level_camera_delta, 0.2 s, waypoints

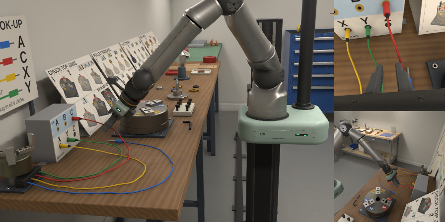R -230 404 1171, -64 75 15, 23 0 97, 22. Camera 484, -2 29 96, 100 5 0

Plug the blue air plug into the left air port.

R545505515500503497500
